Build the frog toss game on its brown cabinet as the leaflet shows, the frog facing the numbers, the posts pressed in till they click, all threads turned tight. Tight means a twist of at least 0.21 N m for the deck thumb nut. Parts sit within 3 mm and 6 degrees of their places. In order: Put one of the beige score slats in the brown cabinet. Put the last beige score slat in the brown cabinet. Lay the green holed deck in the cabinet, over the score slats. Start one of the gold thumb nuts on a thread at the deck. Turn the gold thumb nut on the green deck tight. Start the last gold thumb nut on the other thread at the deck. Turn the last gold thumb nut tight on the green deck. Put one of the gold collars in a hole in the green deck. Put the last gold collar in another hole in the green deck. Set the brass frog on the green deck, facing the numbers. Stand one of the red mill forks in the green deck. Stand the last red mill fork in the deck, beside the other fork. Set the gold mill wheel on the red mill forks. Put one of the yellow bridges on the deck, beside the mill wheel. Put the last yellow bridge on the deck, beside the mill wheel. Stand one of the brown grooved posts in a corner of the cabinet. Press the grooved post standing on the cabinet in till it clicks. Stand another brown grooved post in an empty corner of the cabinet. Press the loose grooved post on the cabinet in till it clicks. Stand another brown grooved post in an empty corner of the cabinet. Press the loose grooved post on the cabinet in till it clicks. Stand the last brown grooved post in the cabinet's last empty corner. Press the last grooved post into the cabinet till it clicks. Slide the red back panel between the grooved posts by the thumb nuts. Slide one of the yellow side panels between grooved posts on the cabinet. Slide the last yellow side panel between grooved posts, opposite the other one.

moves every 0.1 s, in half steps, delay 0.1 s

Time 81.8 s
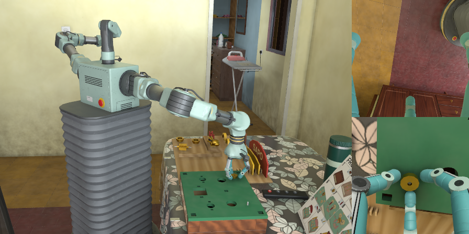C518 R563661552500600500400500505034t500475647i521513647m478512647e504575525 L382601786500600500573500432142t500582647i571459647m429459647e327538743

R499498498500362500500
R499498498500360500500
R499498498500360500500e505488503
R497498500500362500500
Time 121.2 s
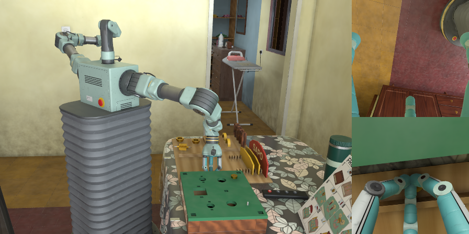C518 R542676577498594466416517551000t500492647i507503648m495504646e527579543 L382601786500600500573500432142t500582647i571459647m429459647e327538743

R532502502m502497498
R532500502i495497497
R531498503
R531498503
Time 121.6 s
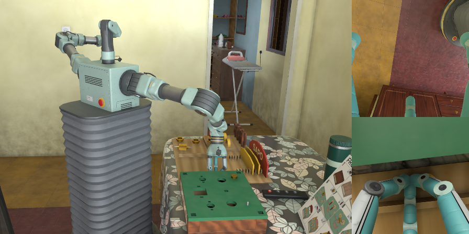C518 R548677578498594466415517551000t500492647i507503647m493503646e528580545 L382601786500600500573500432142t500582647i571459647m429459647e327538743

R530500502
R531502500
R530502502
R532504502
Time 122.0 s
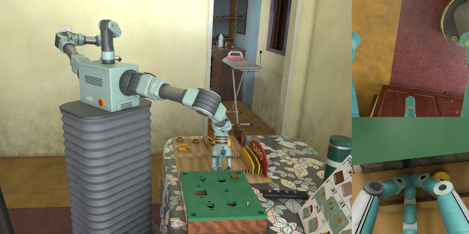C518 R554677578499594466416517551000t500492647i507503647m493503646e530581547 L382601786500600500573500432142t500582647i571459647m429459647e327538743

R531504503
R531502503
R531500503
R532500505
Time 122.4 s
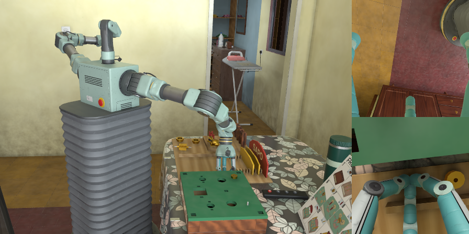C518 R559678579499594466416517551000t500492647i507503647m494503646e531582549 L382601786500600500573500432142t500582647i571459647m429459647e327538743

R532500505
R532502505
R531502503
R531502503
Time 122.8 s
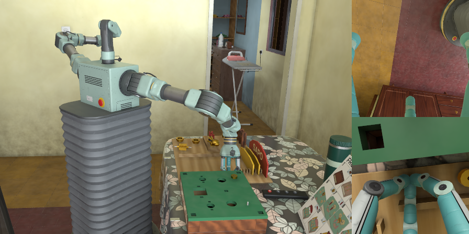C518 R565678579499594466416517551000t500491647i507503647m495503646e533583551 L382601786500600500573500432142t500582647i571459647m429459647e327538743

R532500505
R532500505t500503498i495497497
R529500505
R524502504
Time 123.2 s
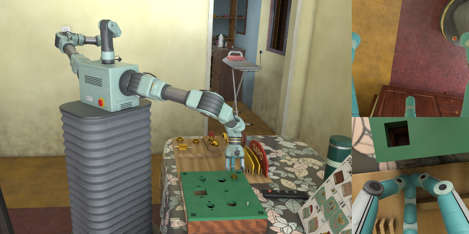C518 R569678580499594466415517551000t500491647i507502647m494503646e534584553 L382601786500600500573500432142t500582647i571459647m429459647e327538743

R518500501
R513498500
R509498498
hold
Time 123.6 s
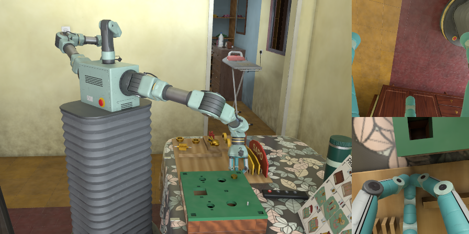C518 R573679580499594466415517551000t500491647i507502647m494503646e535585555 L382601786500600500573500432142t500582647i571459647m429459647e326538743

hold
hold
hold
R497480500
R493460498
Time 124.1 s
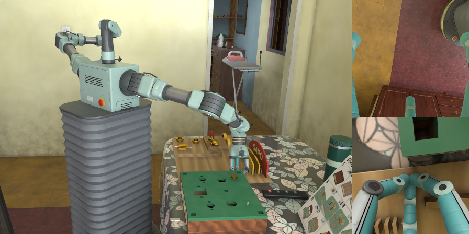C518 R574679580499594466415517551000t500491647i507502647m494503646e535586555 L382601786500600500573500432142t500582647i571459647m429459647e326538743

R470440498507498499500t500504498
R439432498517494499500
R402440497528490500500
R375452498536488500500
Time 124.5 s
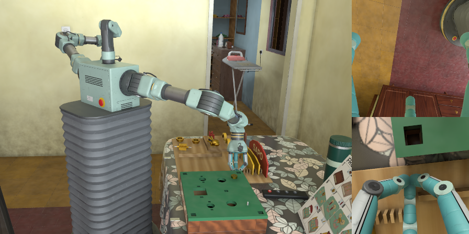C518 R570671580499595469415516550000t500491646i507502647m494503646e532582550 L382601786500600500573500432142t500582647i571459647m429459647e326538743

R365470498540488501500
R369484500540488501500m503497498
R396502502532490502500e428472443
R426516501522494502500e451492465
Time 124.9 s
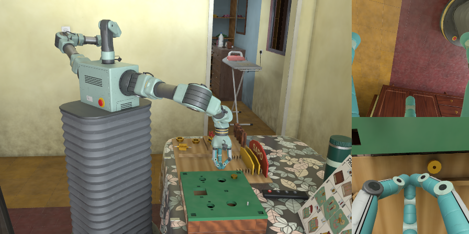C518 R550665581501599489412506546000t500491646i507502647m494503646e517572535 L382601786500600500573500432142t500582647i571459647m429459647e326538743

R458518503513496503500e479498484
R480514498507498502500e491504495
Re496502498
R497500497
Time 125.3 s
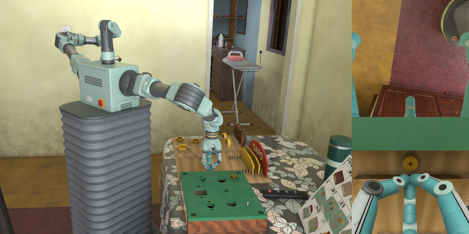C518 R540668581500600499410501544000t500491646i507502647m493503646e511571530 L382601786500600500573500432142t500582647i571459647m429459647e327538743

hold
hold
R500506500t500500499i499498498m500499499
R500518500t500486501i512506501m487507501
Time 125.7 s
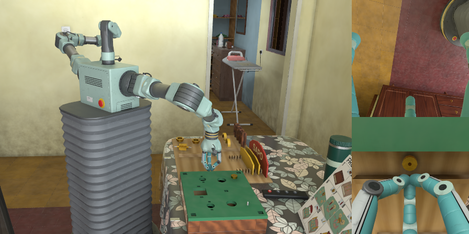C518 R540668581500600500410500544000t500491646i507502647m493503646e511571530 L382601786500600500573500432142t500582647i571459647m429459647e327539743

R500528500t500471501i525514501m474514501
R499534498t500469500i530517500m470517501
R499536498i523514499m478513500
R497536500i512508499
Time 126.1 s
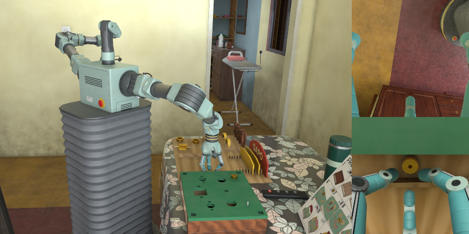C518 R540672581500600500410500544045t500467648i526513648m474513647e513572531 L382601786500600500573500432142t500582647i571459647m429459647e327539743

R497534500
R499530498m499501500
R499520498i500501500
Rm501501500
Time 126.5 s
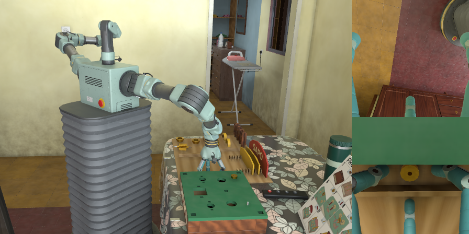C518 R540679581500600500410500544069t500458646i537520647m462520647e516575533 L382601786500600500573500432142t500582647i571459647m429459647e327539743

hold
Ri499500500
Rm501500500
hold
Rt500504502i497499501
Rt500503502
Rt500504502i497499501
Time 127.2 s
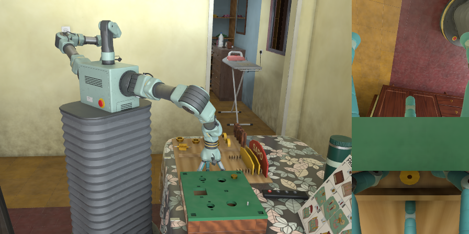C518 R540680581500600500410500544067t500459647i536520647m463521647e516575534 L382601786500600500573500432142t500582647i571459647m429459647e327539743

Rt500506501i497498501
Rt500507500i497498501
Rt500508500i497498501
Rt500509499i496498501
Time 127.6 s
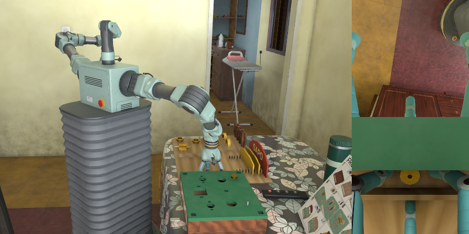C518 R540679581500600500410500544061t500465649i533519648m463521647e516575534 L382601786500600500573500432142t500582647i571459647m429459647e327539743

Rt500508499
Rt500508499i495498500
Rt500508499
hold
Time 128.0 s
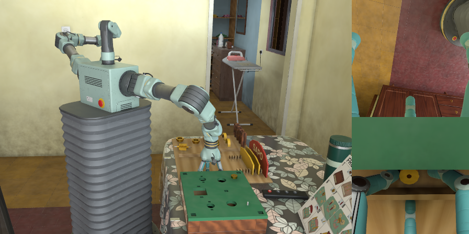C518 R540679581500600500410500544052t500476648i531518649m463521647e516575534 L382601786500600500573500432142t500582647i571459647m429459647e327539743

Rt500504499
hold
hold
hold
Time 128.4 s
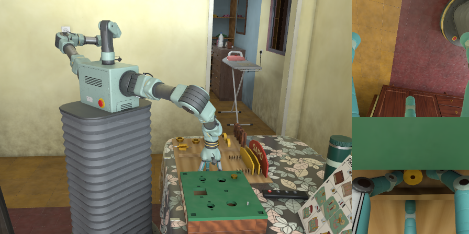C518 R540679581500600500410500544048t500481647i529517649m463521647e516575534 L382601786500600500573500432142t500582647i571459647m429459647e327539743

R500498500
hold
Ri498499500
Ri498499500
Ri497498500
R499498498
Ri497499500
Ri494496499
Ri494496498
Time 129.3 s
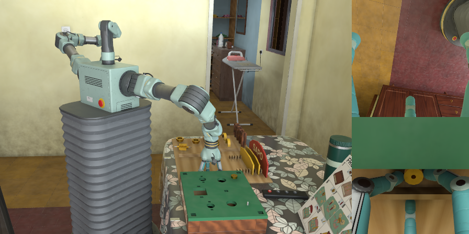C518 R540679581500600500410500544045t500481647i525515649m463521647e516575534 L382601786500600500573500432142t500582647i571459647m429459647e327539743

Ri494496498
Ri493495498
Rt500501500i494495498
Rt500502500i494494498
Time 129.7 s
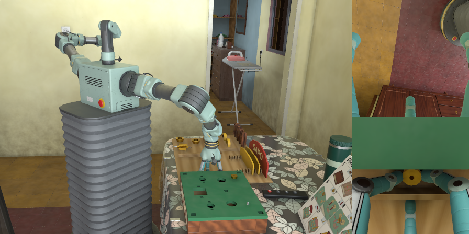C518 R540679581500600500410500544042t500480647i520513648m463521647e516575534 L382601786500600500573500432142t500582647i571459647m429459647e327539743

Rt500504499i495493497
Rt500506498i495493497
Rt500507497i495492497
hold
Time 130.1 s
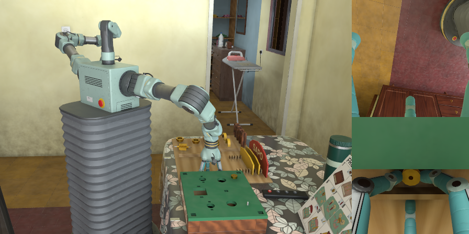C518 R540679581500600500410500544041t500479647i519512647m463521647e516575534 L382601786500600500573500432142t500582647i571459647m429459647e327539743

hold
R499480498
R498462501
R497448513
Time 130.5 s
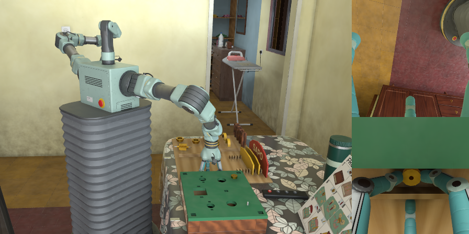C518 R540678581500600500410500544041t500480647i519512648m463521647e516574533 L382601786500600500573500432142t500582647i571459647m429459647e327539743

R495450529
R495464551
R496480565
R495492573
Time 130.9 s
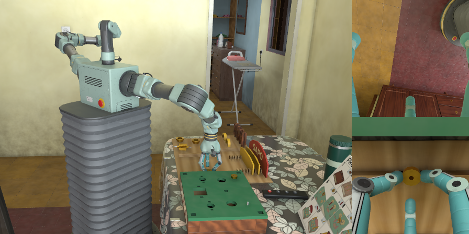C518 R540671587500600500410500544041t500480647i520512648m463521647e515573533 L382601786500600500573500432142t500582647i571459647m429459647e327539743

R495500573
R495516563
R495532551
R495544529
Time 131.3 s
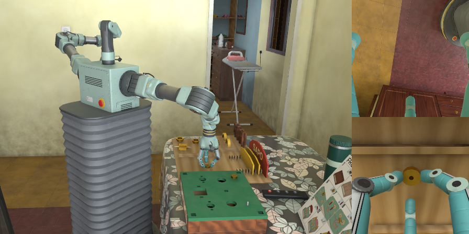C518 R539673599500600500410500544041t500480647i520512648m463521647e524578541 L382601786500600500573500432142t500582647i571459647m429459647e327539743

R496544514
R497532503
hold
hold
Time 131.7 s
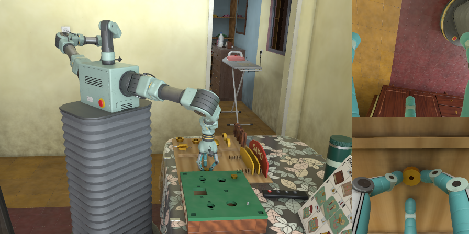C518 R539679601500600500410500544041t500480647i520512648m463521647e527580544 L382601786500600500573500432142t500582647i571459647m429459647e327539743

hold
hold
Rt500501500i498499500
Rt500499500i499500500
Rt500498500i501501500m499501500
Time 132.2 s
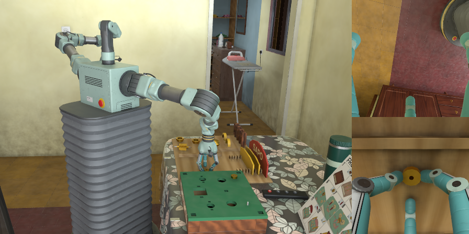C518 R539679601500600500410500544041t500480647i520513648m463521647e527581544 L382601786500600500573500432142t500582647i571459647m429459647e327539743

Rt500498500i502500499m498501500
Rm501500500
Rm503498500
R499498496m505497500
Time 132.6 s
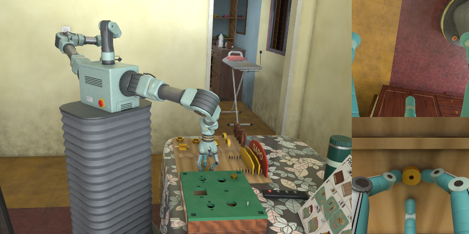C518 R539679601500600500410500544044t500478647i521513647m463522647e527581544 L382601786500600500573500432142t500582647i571459647m429459647e327539743

R499498493m506497500
R498500488m506496500
R497500484m506496500
R499500486t500498500i501501500m506496500
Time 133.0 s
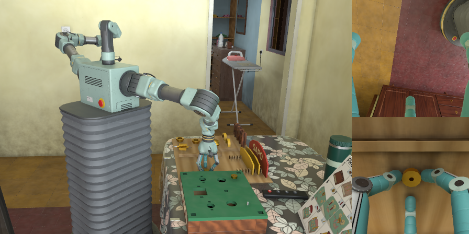C518 R539679600500600500410500544040t500478647i522513647m469518647e527580544 L382601786500600500573500432142t500582647i571459647m429459647e327539743

Rt500497500i502501500m505497500
R499498496t500495500i503502500m504498500
Ri502501500
hold
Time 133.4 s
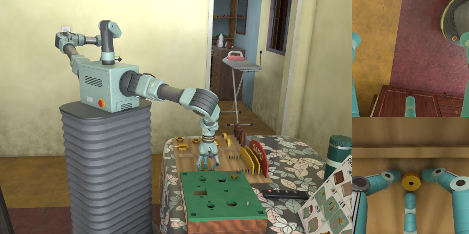C518 R539679599500600500410500544039t500474647i524515647m475514647e526580543 L382601786500600500573500432142t500582647i571459647m429459647e327539743

Rt500499499i500499499
Rt500506499i495496499m504498500
Rm505497500
Rt500505500
Rt500504500i496498500m505497500
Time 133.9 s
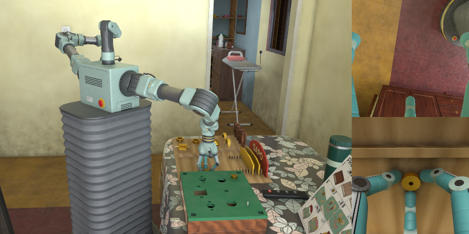C518 R539679599500600500410500544031t500477646i520512646m479512647e526580543 L382601786500600500573500432142t500582647i571459647m429459647e327539743

Rt500504500i496498500m505497500
Rt500505500i496498500m505497500
Rt500502500i498499500m505497500
Rt500507497i490494495m510494495
